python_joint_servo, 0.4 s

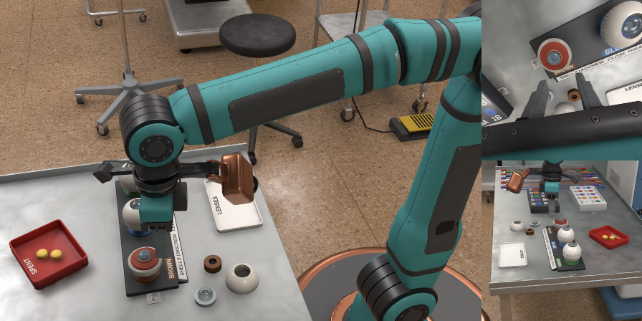R joints 18 -9 110 0 79 -166, 534 -155 949, 0 0 -100, -53 -85 0, 44. Camera 807 457 1655, -45 -64 -63, -82 57 1
arm.servo_j([0.318, -0.163, 1.926, 0.001, 1.376, -2.905])
arm.gripper.move(0.044)

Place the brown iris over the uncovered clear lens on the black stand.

arm.servo_j([0.302, -0.292, 2.099, 0.001, 1.331, -2.901])
